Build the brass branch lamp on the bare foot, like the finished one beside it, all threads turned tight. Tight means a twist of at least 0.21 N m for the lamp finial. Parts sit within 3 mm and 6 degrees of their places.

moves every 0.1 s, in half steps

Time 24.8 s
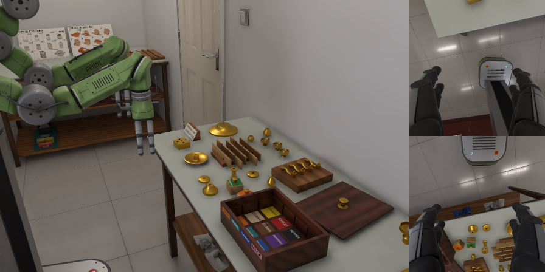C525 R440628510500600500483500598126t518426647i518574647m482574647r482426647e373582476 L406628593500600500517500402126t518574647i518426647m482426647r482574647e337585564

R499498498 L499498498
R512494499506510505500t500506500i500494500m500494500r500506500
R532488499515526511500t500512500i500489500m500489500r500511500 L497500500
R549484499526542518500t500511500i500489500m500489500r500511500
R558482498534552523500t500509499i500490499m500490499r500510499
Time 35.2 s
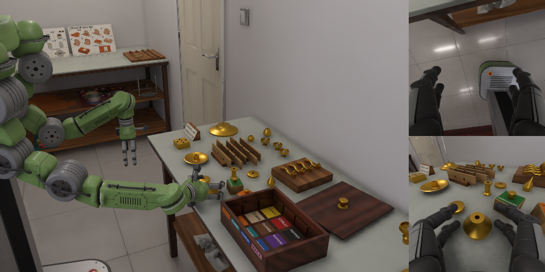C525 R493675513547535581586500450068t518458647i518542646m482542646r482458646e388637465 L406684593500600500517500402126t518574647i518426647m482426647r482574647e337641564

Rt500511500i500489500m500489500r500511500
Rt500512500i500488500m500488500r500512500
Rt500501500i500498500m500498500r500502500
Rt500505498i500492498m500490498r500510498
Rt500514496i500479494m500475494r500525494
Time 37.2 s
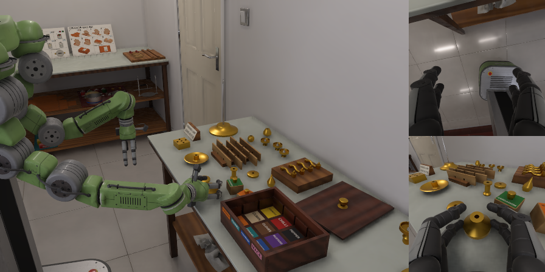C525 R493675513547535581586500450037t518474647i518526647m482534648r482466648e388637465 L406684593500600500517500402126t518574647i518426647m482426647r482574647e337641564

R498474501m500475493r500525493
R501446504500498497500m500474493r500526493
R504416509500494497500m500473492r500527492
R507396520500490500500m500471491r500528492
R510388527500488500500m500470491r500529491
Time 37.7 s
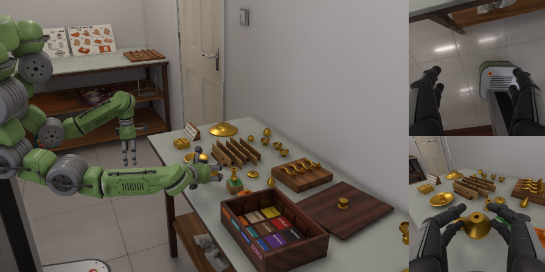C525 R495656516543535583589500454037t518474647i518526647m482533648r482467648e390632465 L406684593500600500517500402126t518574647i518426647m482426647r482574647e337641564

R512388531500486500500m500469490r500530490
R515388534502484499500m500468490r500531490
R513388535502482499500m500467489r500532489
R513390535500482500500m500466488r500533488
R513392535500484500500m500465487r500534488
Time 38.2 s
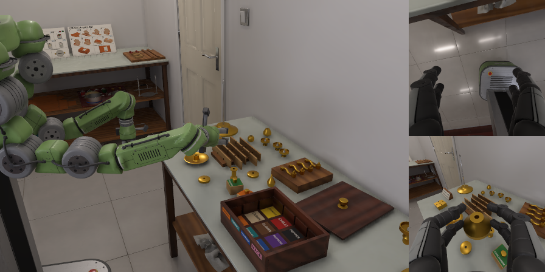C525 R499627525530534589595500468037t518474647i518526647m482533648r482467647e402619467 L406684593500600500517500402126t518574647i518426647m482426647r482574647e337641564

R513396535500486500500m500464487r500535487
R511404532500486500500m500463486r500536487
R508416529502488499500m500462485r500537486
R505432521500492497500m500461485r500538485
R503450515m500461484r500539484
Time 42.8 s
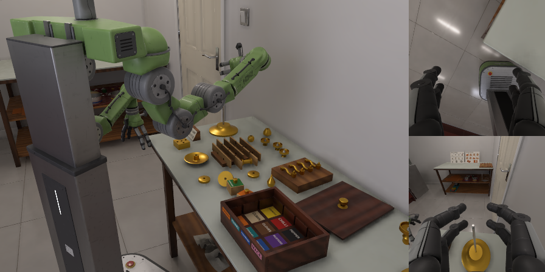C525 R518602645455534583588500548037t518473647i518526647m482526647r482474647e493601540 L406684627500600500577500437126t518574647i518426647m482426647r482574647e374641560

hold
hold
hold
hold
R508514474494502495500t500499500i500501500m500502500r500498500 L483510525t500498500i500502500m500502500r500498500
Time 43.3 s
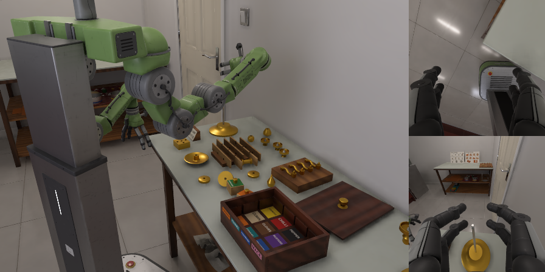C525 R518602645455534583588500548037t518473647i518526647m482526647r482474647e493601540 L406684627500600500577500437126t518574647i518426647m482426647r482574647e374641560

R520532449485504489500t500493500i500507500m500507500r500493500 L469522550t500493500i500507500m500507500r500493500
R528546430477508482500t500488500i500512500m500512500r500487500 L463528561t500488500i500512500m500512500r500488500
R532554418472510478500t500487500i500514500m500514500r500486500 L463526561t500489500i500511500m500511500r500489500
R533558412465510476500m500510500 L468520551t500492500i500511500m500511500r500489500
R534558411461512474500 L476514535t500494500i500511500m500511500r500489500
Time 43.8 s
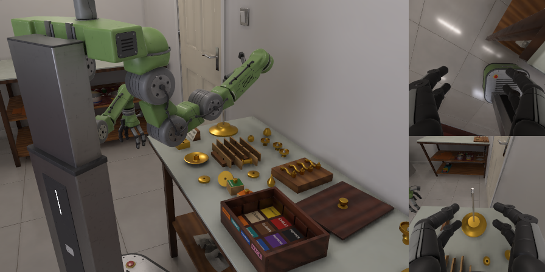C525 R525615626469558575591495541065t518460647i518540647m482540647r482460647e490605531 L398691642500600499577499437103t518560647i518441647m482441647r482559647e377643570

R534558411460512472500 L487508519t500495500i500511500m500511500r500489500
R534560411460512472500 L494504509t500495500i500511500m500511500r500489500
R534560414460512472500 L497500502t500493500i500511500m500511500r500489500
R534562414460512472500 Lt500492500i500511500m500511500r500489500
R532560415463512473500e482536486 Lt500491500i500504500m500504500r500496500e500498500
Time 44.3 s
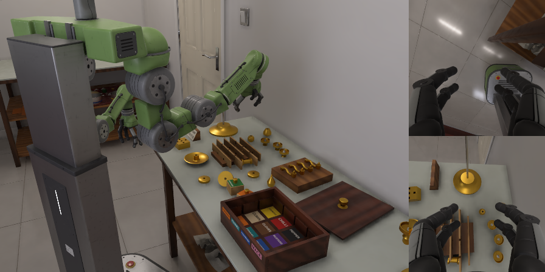C525 R535633602494586552593486534067t518459647i518542647m482542647r482458647e484608525 L396692645500600500577500437076t518550647i518458647m482458647r482542647e377644572

R532558418465510476500e483542487 Lt500491500i500505500m500505500r500495500e500496500
R529552427470508480500 Lt500491500
R525542440477508482500 Lt500501499i500505499m500505499r500495499
R517532455483506487500 Lt500489498i500521496m500521496r500479496
R511522467490504493500 Lt500499500i500502500m500502500r500498500
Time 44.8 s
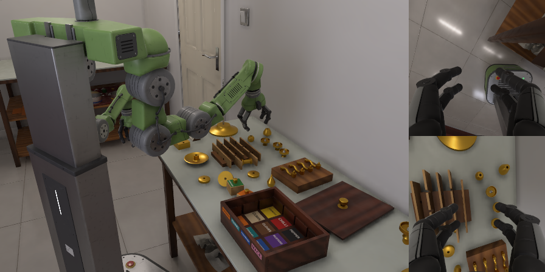C525 R543646584513595530592477531067t518459647i518542647m482542647r482458647e480617521 L396692645500600500577500437056t518540646i518468646m482468646r482532646e377643571

R506512481493502497500 Lt500486499i500513498m500513498r500487498
R503506490496500498500 Lt500501501i500490502m500490502r500510502
hold
R499500498 Li500490501m500490501r500510501
hold
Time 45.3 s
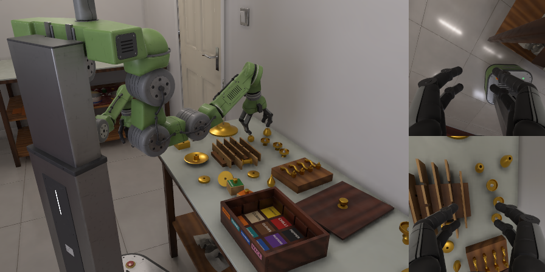C525 R544648581515595527592477532067t518459647i518542647m482542647r482458647e479618520 L396692645500600500577500437055t518536647i518465647m482465647r482535647e377643571

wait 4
L499498498
hold
hold
hold
B499503497
B498511489
B497522477
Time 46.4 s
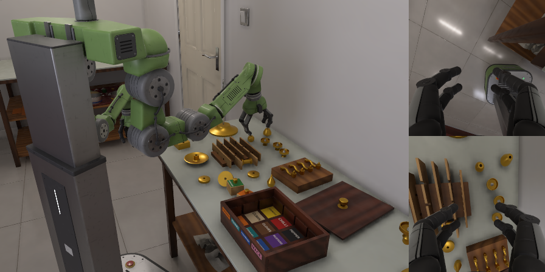C525 R544648580515595527592477530067t518459647i518542647m482542647r482458647e478618520 L397692645500600500577500436057t518536647i518463647m482463647r482537647e376643572

R493496500 B496534465
L492502503 B495544455
B494552447
B494557441
B493561436
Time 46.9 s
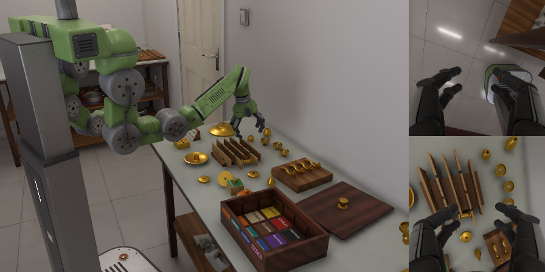C525 R533647568520595523596477514067t518459647i518542647m482542647r482458647e458618520 L399692658500600500564500423057t518536647i518463647m482463647r482537647e367643590

B494563435
B494562437
B494558440
B494552445
B495545453
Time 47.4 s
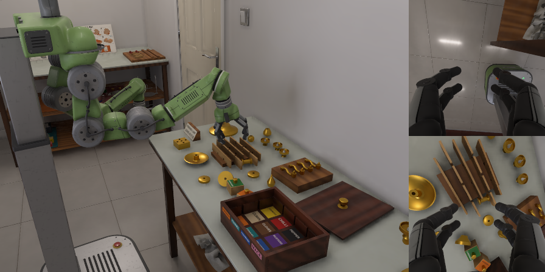C525 R516647556525595518597476491067t518459647i518542647m482542647r482458647e432618526 L407692674500600500545500411057t518536647i518463647m482463647r482537647e360643614

B496536463
B497524474
B498513486
hold
hold
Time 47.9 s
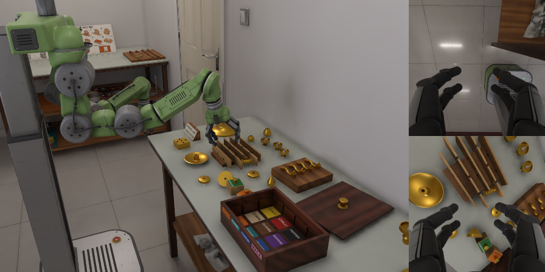C525 R510648552526595516596477483067t518459647i518542647m482542647r482458647e423618529 L411692679500600500537500407057t518536647i518463647m482463647r482537647e358643624

hold
hold
hold
R491512481492502499500
R488530459480504497500
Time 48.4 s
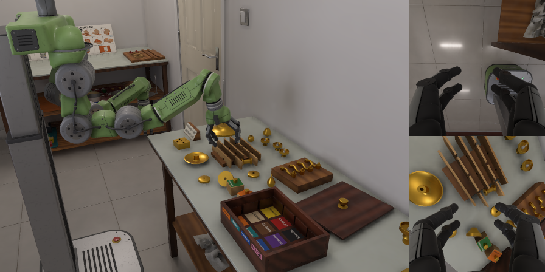C525 R509649550526595514596476483067t518459647i518542647m482542647r482458647e423619529 L411692678500600500537500407057t518536647i518463647m482463647r482537647e358643623

R486542443472506496500
R484546437466508495500
R483544443468508496500
R485536452473508497500
R489526464482506499500
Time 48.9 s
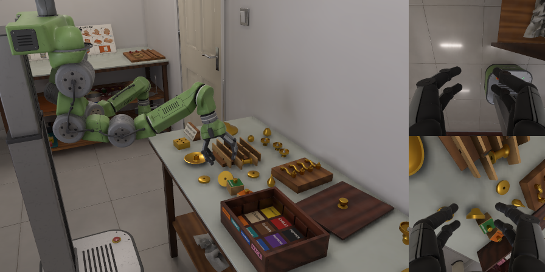C525 R505660534529595486594469485067t518459647i518542647m482542647r482458647e416627529 L411692678500600500537500407057t518536647i518463647m482463647r482537647e358643623

R492516476489502498500
R495510486494502499500
R497504492497502500500
R498500497497500500500
hold
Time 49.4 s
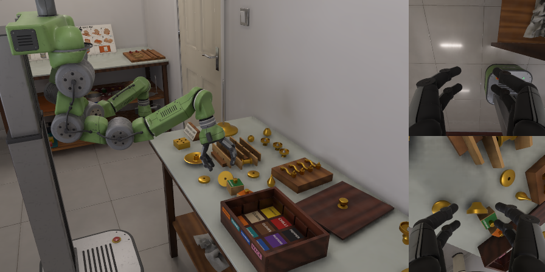C525 R504663531530593480593467485067t518459647i518542647m482542647r482458647e414629528 L411692678500600500537500407057t518536647i518463647m482463647r482537647e358643623

hold
hold
R505514494
R510530490502500499500
R512538489
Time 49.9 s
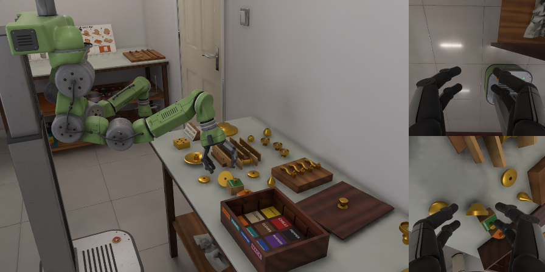C525 R506666530530593480593467485067t518459647i518542647m482542647r482458647e415630528 L411692678500600500537500407057t518536647i518463647m482463647r482537647e358643623

R510536490502498499500
R509530491
R507524493
R504518495
R503512498
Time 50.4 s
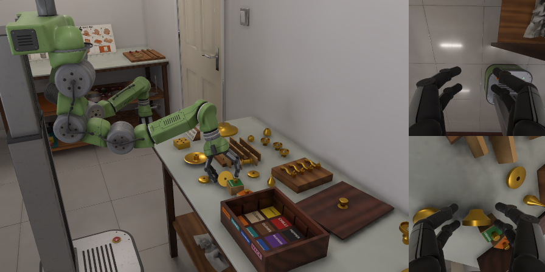C525 R508674528530593481593467486067t518459647i518542647m482542647r482458647e415632527 L411692678500600500537500407057t518536647i518463647m482463647r482537647e358643623

R502506499
R499506498
hold
hold
Rt500506500i500495500m500494500r500506500
Rt500511500i500489500m500489500r500511500
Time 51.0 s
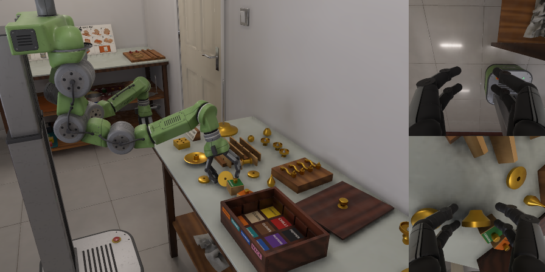C525 R509674528530594482593467486066t518460647i518541647m482541647r482459647e416632527 L410692678500600500537500407057t518536647i518463647m482463647r482537647e358643623

Rt500512500i500488500m500488500r500512500
Rt500506500i500493500m500493500r500501500
Rt500503499i500493498m500491498r500509498
Rt500511496i500481494m500477493r500524493
Rt500521493i500469488m500464487r500538487
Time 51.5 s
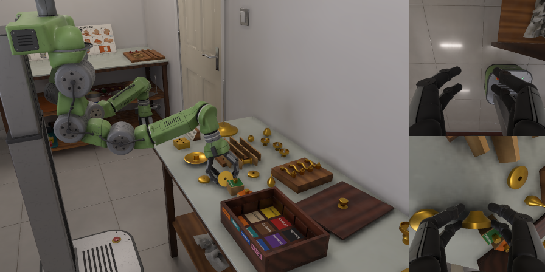C525 R509675528530593481593467486035t518474645i518524645m482533646r482465646e415633527 L411692678500600500537500407057t518536647i518463647m482463647r482537647e358643623

Rt500519492i500472488m500462485r500540485
Rt500511496i500485494
Rt500485507i500523510m500493501r500508501
Rr500510500
Rt500487505m500491500r500512500
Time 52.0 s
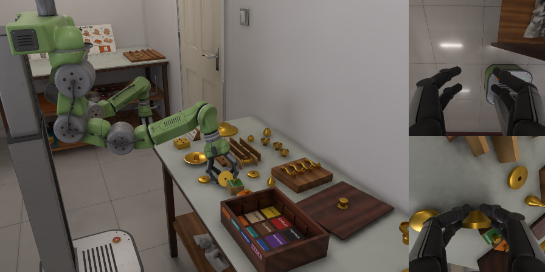C525 R509675528530593481593467486024t518478646i518518645m482534648r482465648e415633527 L411692678500600500537500407057t518536647i518463647m482463647r482537647e358643623

Rm500488499r500514499
Rm500486498r500515498
Rm500485498r500516497
Rm500483497r500517497
Rm500482496r500518496
Rm500480496r500519496
R499500498m500479495r500521495
Rm500477495r500522494
Rm500476494r500523494
Rm500475493r500524493
R500498500m500473493r500525493
R498492501m500472492r500526492
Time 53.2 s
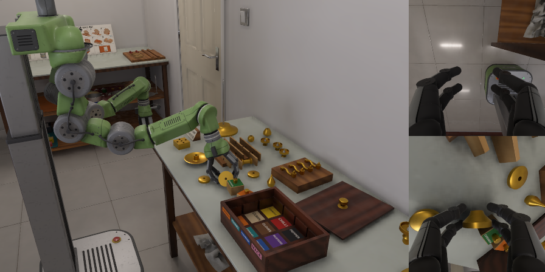C525 R509675528530593481593467486036t518474647i518526647m482534648r482467648e415633527 L411692678500600500537500407057t518536647i518463647m482463647r482537647e358643623

R496482501502500499500m500471492r500527492
R494462499507500500500m500470491r500529491
R490448497516498498500m500469490r500530490
R487452489532498496500m500468490r500531490
R485464479548498498500m500467489r500532489
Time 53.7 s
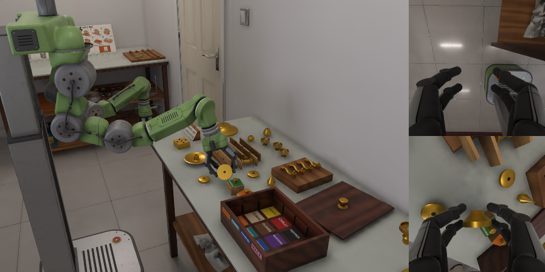C525 R507667527532595494593468482036t518474647i518526647m482534648r482467648e414630525 L411692678500600500537500407057t518536647i518463647m482463647r482537647e358643623

R483474473555498497500m500466488r500533488
R483482470555498497500m500465488r500534488
R482490469555498497500m500464487r500535487
R482494469555498494500m500463486r500536486e492506469
R482496469555498494500m500462486r500537486e496508468
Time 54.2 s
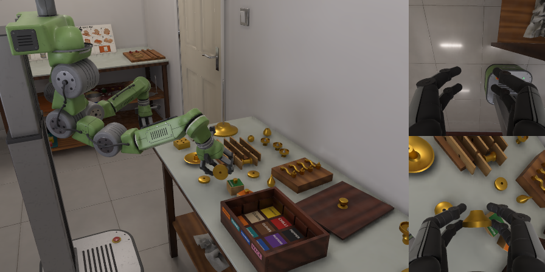C525 R503663521535584542592476469036t518474647i518526647m482533647r482467647e409629516 L411692678500600500537500407057t518536647i518463647m482463647r482537647e358643623

R483498470555496497500m500461485r500538485e504506468
R483500470555496497500m500460484r500539485
R483504470556498496500m500459484r500540484
R482506469555498494500m500458483r500541484
R482508469554498496500m500457483
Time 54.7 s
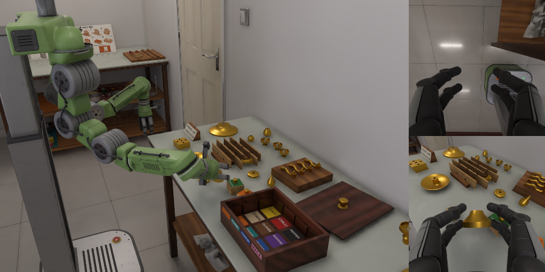C525 R499663514537550578592490463036t518474647i518526647m482533647r482467647e411631507 L411692678500600500537500407057t518536647i518463647m482463647r482537647e358643623

R483512473549498496500r500542483
R486516478542498497500r500543483
R489518485526500498500
R493516493512500499500
R496510498
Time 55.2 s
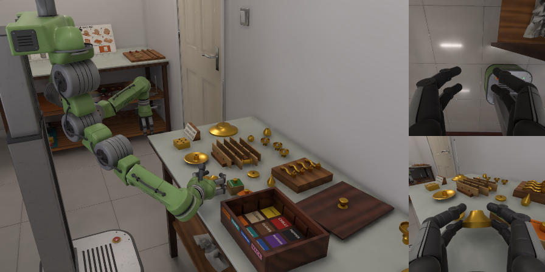C525 R496667509537522590593500462036t518474647i518526647m482533647r482467647e415632499 L411692678500600500537500407057t518536647i518463647m482463647r482537647e358643623

R498504501
R498500501
hold
hold
hold
R497498502
